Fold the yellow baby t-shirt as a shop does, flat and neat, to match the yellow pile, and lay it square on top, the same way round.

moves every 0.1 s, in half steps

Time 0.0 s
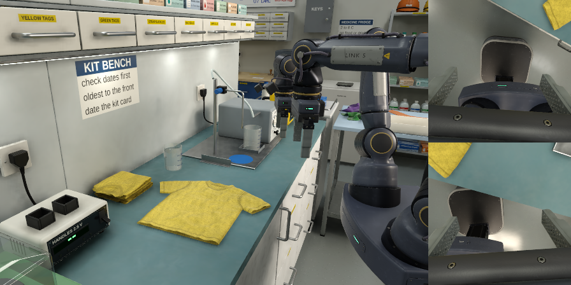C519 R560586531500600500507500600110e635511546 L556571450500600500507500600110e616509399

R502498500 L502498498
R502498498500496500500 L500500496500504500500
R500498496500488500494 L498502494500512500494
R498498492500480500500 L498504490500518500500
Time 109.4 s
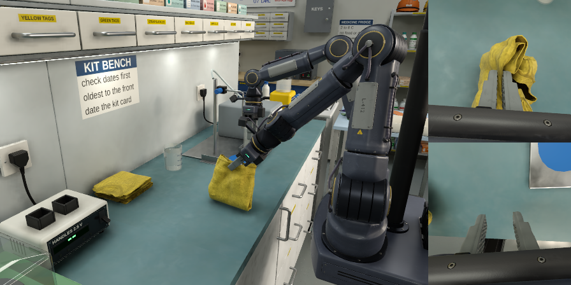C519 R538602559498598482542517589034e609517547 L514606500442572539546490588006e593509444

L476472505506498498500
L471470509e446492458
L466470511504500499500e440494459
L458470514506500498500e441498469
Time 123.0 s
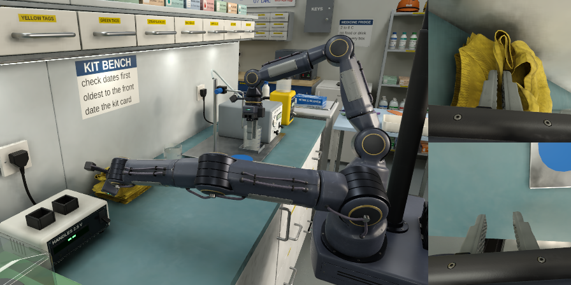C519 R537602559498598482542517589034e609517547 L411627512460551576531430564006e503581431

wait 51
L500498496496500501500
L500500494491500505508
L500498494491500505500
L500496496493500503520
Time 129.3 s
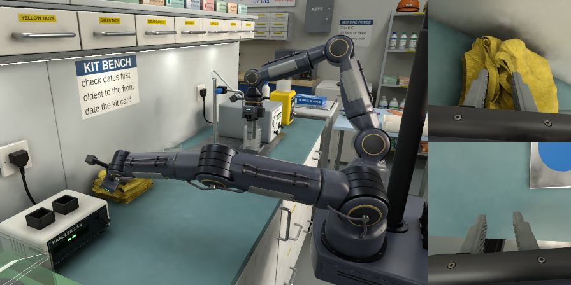C519 R537602559498598482542517589034e609517547 L410625509456557570534439572030e504576432

L502490489493500503500
L501488487491500505500
L501486487491500505500
L503486484491500504500
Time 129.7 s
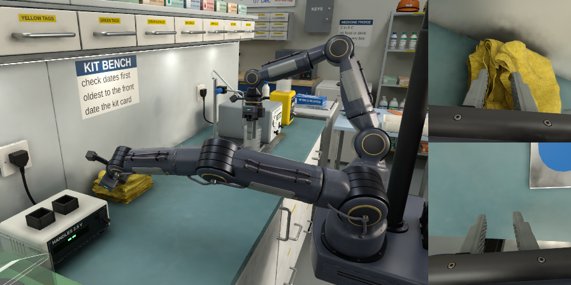C519 R537602559498598482542517589034e609517547 L410623507455560566536444575030e504572431

L504484482491500504500
L503482480491500505500
L502482478489500506500
L502480478486500508500
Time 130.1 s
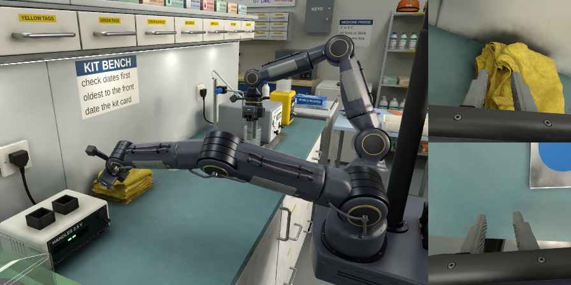C519 R537602559498598482542517589034e609517547 L410620503452563562538451579030e506567429

L506478476484500508500
L507476472484500508500
L506472470484500508500
L508472471483500506500
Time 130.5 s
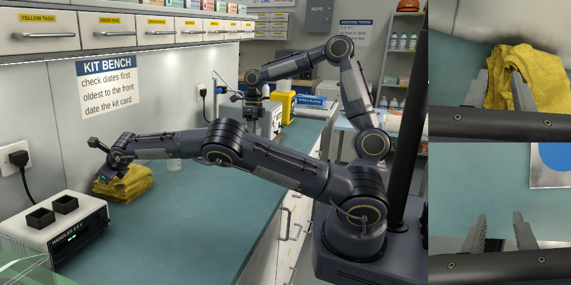C519 R537602559498598482542517589034e609517547 L411615497449566554540463584030e508559428

L511472472483500506500
L512472474485500506500
L512470476487500505500
L514470475489500504500e514472491
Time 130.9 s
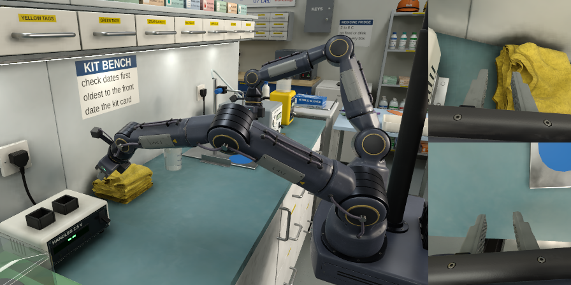C519 R537602559498598482542517589034e609517547 L413610492446570547542474587030e512551428

L519470476491500504500e515472488
L521470475491500504500
L522470479490500502500
L521472481490500502500
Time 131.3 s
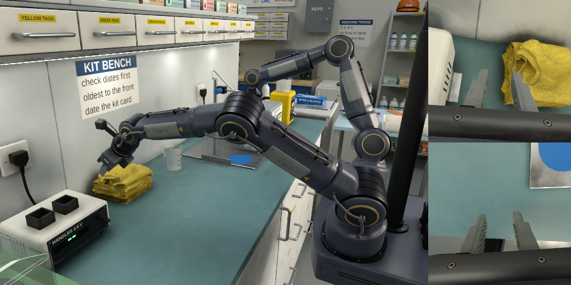C519 R537602559498598482542517589034e609517547 L416604487444572542542481589030e516544425

L523472481493500503500
L523474481493500503500
L523474481492500501500
L522478485492502501500
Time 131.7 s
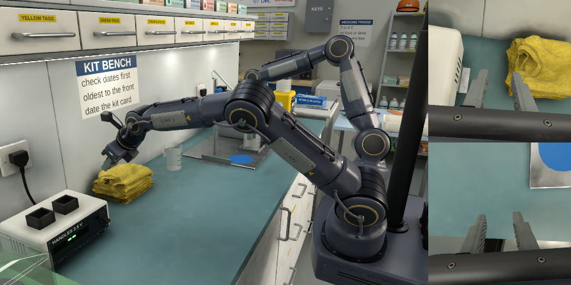C519 R537602559498598482542517589034e609517547 L421598483443573537543487590030e521537424

L520478486494500502500
L517482489496500501500
L511488494
L505496496
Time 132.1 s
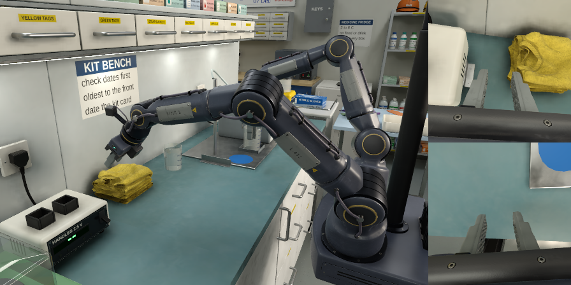C519 R538602559498598482542517589034e609517547 L424595481442574535543491590030e524533422

hold
hold
L499502513500500500497
L493506528499500498494
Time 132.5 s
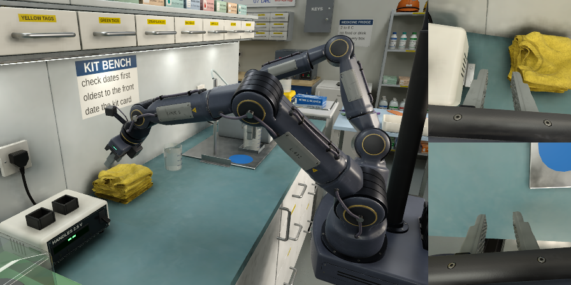C519 R537602559498598482542517589034e609517547 L423595481443574535543491590030e524534423

L491510540501500497500
L490512540502500499491
L490514542502500499500
L489514545502500499495
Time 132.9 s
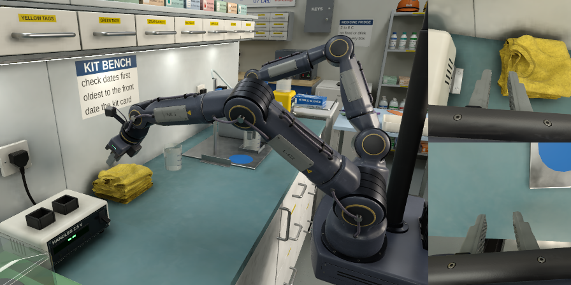C519 R537602559498598482542517589034e609517547 L421598490444575536543489590021e520538430

L490516547503500497500
L489518545503500497496
L490522542503500497500
L490522540504500499496
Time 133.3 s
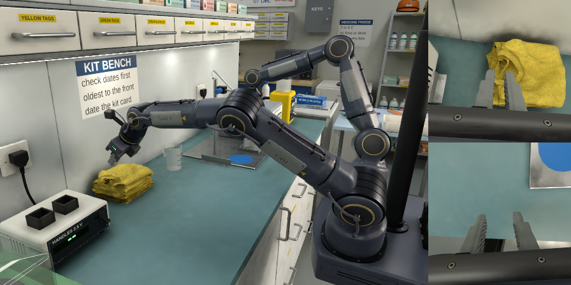C519 R537602559498598482542517589034e609517547 L418603500446575537543487589012e516546437

L491522538504500499500
L492524535504500499500
L493526528503500497500
L493526522503500497500
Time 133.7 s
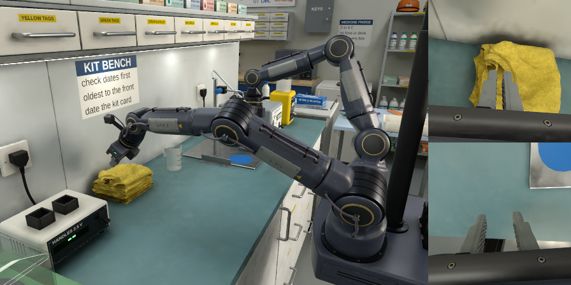C519 R537602559498598482542517589034e609517547 L416608507447575539542484589007e513553443

L494526517
L493528515502500499503
L494528513500500500503
L496528508500500500503
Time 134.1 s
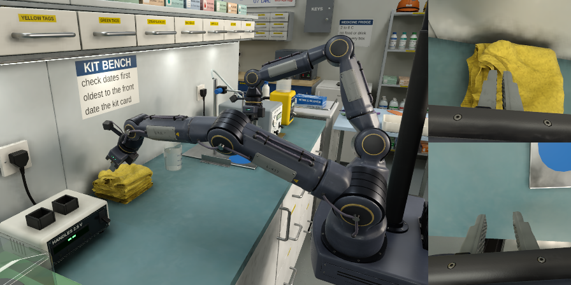C519 R537602559498598482542517589034e609517547 L414614511448576540542482589007e511560447

L500528504501500502503
L501526502501500502497
L502524499
L502522499
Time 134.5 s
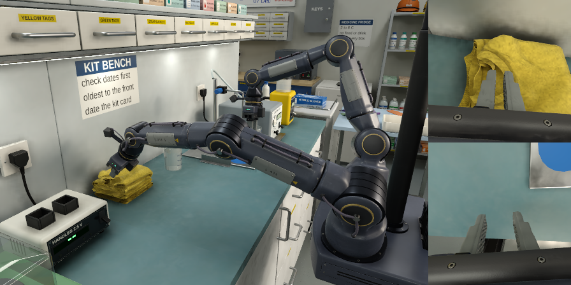C519 R537602559498598482542517589034e609517547 L414620512448575540542483589007e510563447

L502520499
L504518499
L504516499
L502514499
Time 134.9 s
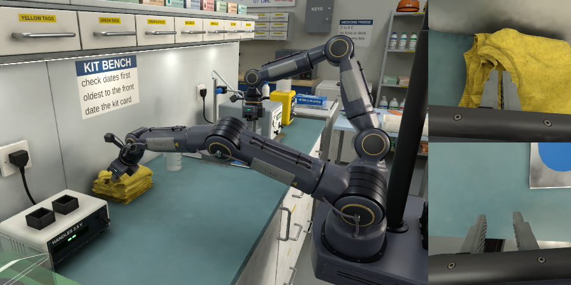C519 R537602559498598482542517589034e609517547 L414624512448575540543483589004e510565447

hold
hold
hold
hold
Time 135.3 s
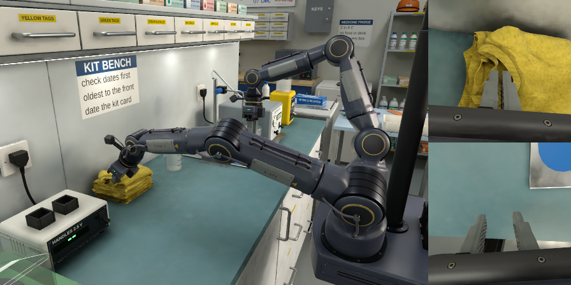C519 R537602559498598482542517589034e609517547 L414626512448575540542483589004e510565448

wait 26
L500500496
L499500492
L496500491
L494498489
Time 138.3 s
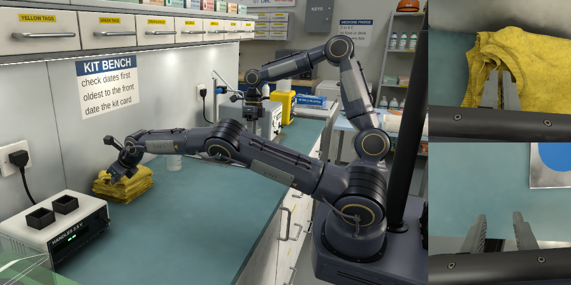C519 R537602559498598482542517589034e609517547 L413626511448575540542483589004e509566447

L493500488
L495502487
L496502489
L495502487
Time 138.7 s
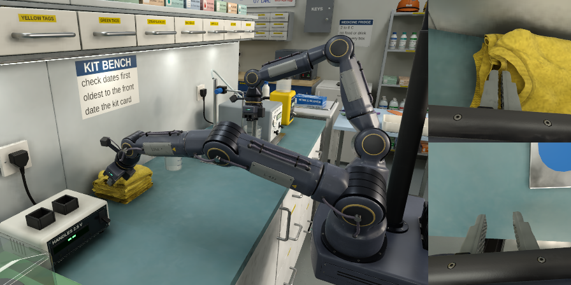C519 R537602559498598482542517589034e609517547 L411626509448575540542483589004e509567446

L493502488500500500497
L493502488
L495502487
L498500488500500500509
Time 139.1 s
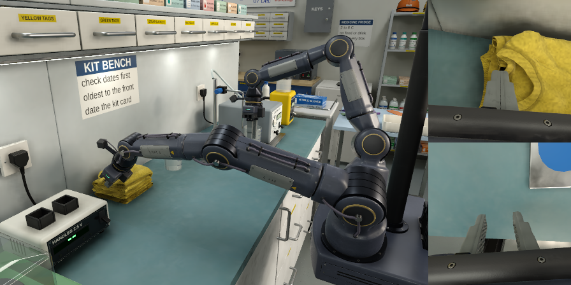C519 R537602559498598482542517589034e609517547 L409627506448575540542482589000e508569445

L498500490
L499500492
hold
L501498497
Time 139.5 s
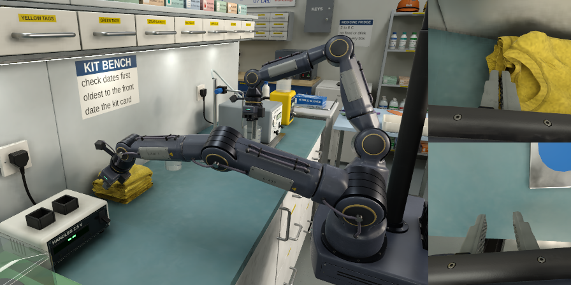C519 R537602559498598482542517589034e609517547 L408628505448576540542482589003e508570445

L502498499
hold
hold
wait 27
L500498496
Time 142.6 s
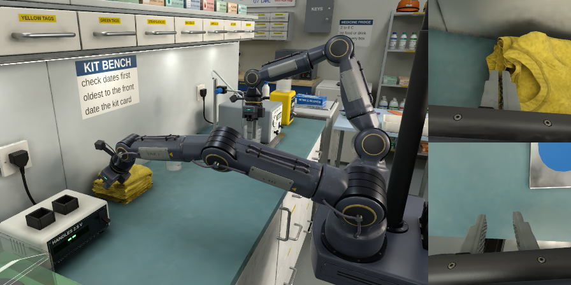C519 R537602559498598482542517589034e609517547 L408628505448575540543483589003e507570445

L498500494498500501500
L496500491
L498500490496500501500
L498500488497500503500
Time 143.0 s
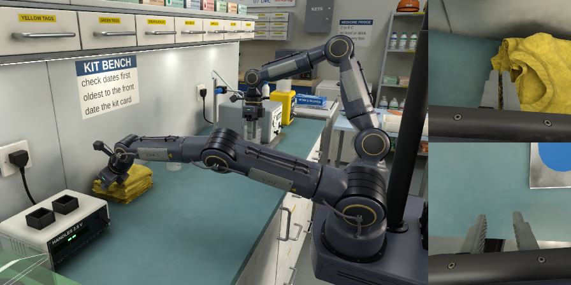C519 R537602559498598482542517589034e609517547 L407628503447576538543485589003e507571445

L498498488497500503500
L497498486496500501500
L500498487496500501500
L501496487494500502500
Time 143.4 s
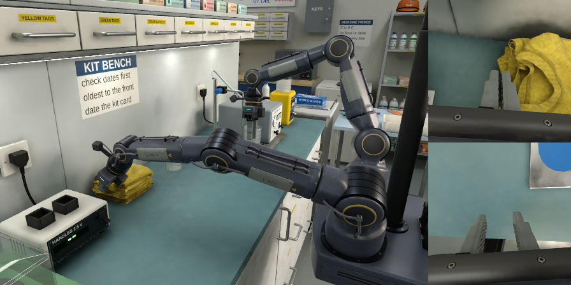C519 R537602559498598482542517589034e609517547 L406628501446576536543487589003e507571444

L503486484494500502500
L503476484495500504500
L503470484495500504500
L505468485494500502500
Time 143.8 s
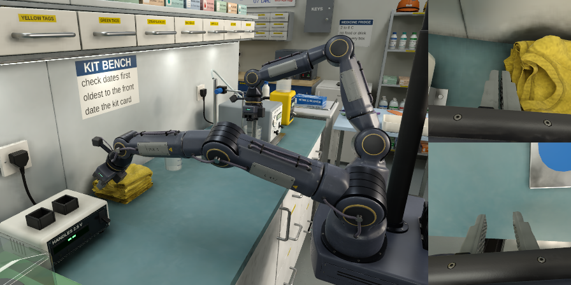C519 R537602559498598482542517589034e609517547 L406624497445576533543492590003e508566443

L505466485494500502500
L507466485494500502500
L510466486494500500500
L514468486
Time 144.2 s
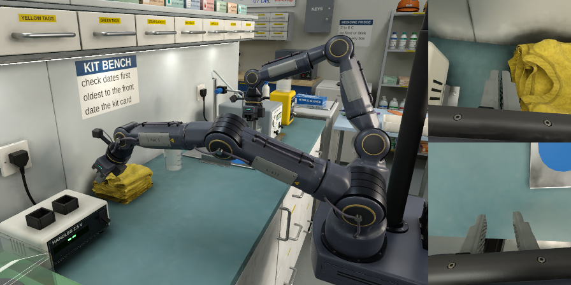C519 R537602559498598482542517589034e609517547 L407617495444577530543496590003e510561442

L517470487496500500500
L518470485
L518470487497500499500
L519472489497500499500
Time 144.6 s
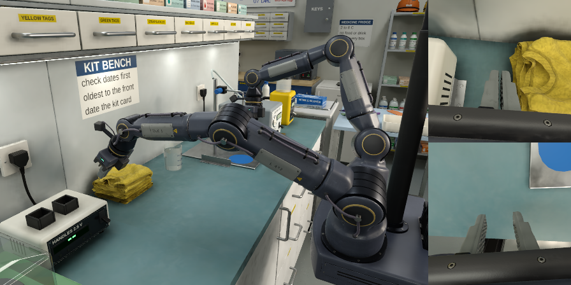C519 R537602559498598482542517589034e609517547 L411611492444578528543498590003e512554440

L520474490496500500500
L518476491
L516480492
L511488494
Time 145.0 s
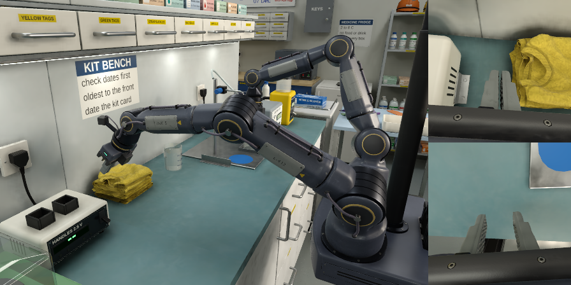C519 R537602559498598482542517589034e609517547 L414607490444579527543499590003e515548438

hold
hold
hold
L506500511500500500506
L509502524500500500509
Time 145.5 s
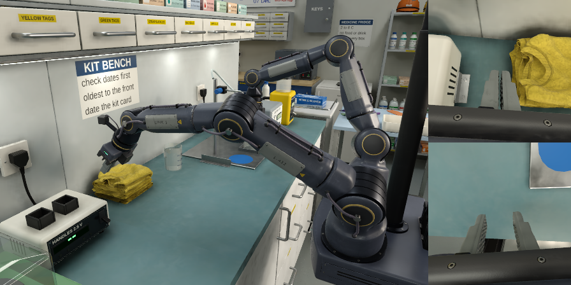C519 R537602559498598482542517589034e609517547 L414607491444579527543499590003e515548438

L511504534
L512504536501500502511
L512506536
L512508536501500504506
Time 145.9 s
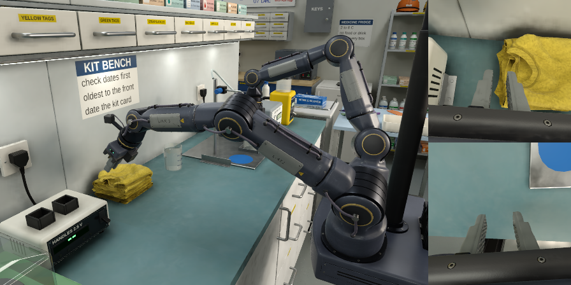C519 R537602559498598482542517589034e609517547 L416608499444578527543499590018e516549443

L511512534
L510516533501500502506
L509516529501500502500
L506516521
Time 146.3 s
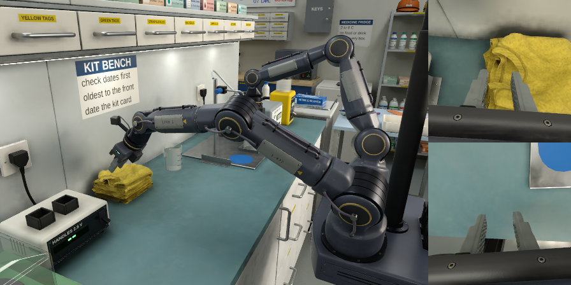C519 R537602559498598482542517589034e609517547 L417611506443577528543500590030e516551447

L504520518501500502500
L503522514
L504522511
L504522509
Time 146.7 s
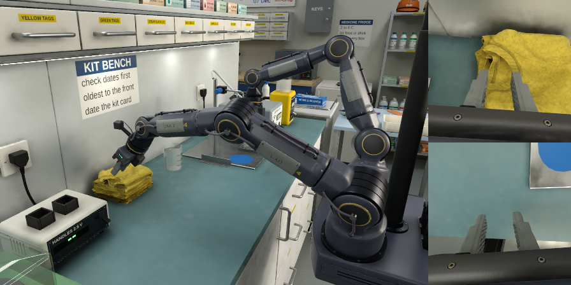C519 R537602559498598482542517589034e609517547 L418616509442577528543500590030e516553450

L501520504
L503518501
L502512499
L504508499
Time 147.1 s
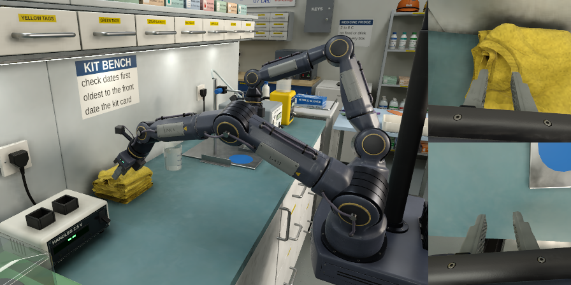C519 R537602559498598482542517589034e609517547 L418620510442577528543500590030e515555451

L503506497
L505506496
L505508496
L506508498
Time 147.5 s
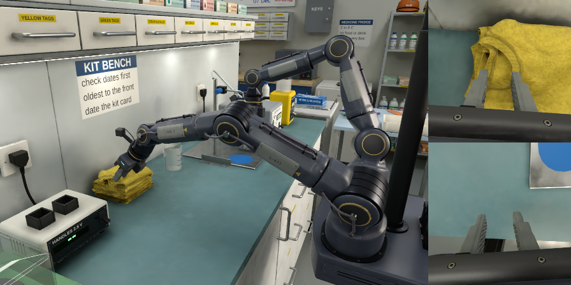C519 R537602559498598482542517589034e609517547 L418622510442577528543500590030e515555451

L507508495
L509508495
L509506495
L511506494
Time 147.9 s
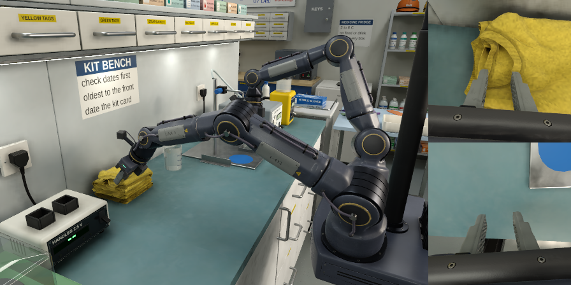C519 R537602559498598482542517589034e609517547 L419624509442577528543500590030e515554451

L510506492
L510506492
L510504492
L510504492
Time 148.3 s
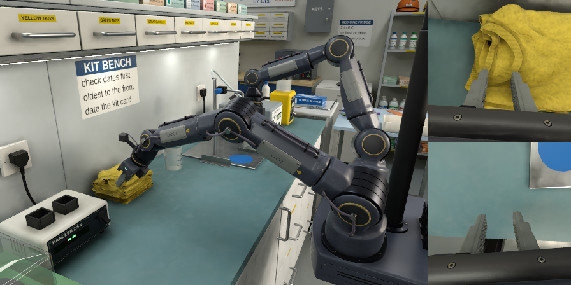C519 R537602559498598482542517589034e609517547 L421626508442577528543500590030e516552450

L508504493e496500491
L509504495
L509502495
L507500495
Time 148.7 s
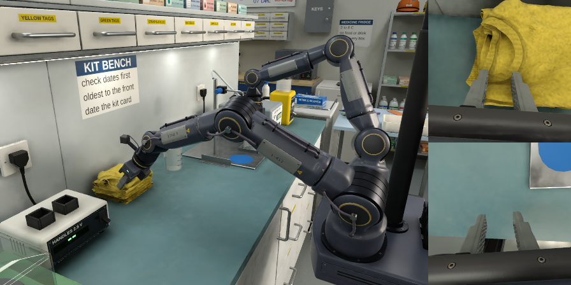C519 R537602559498598482542517589034e609517547 L423627506442577528543500590030e516551448

L505500496
hold
hold
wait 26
L502492499
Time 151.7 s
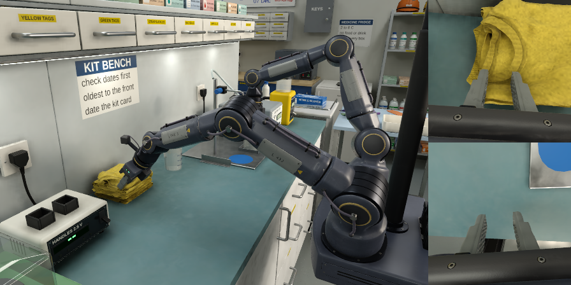C519 R537602559498598482542517589034e609517547 L423627506442577528543500590030e516551448

L504484499
L504478499
L504476499
L502474499
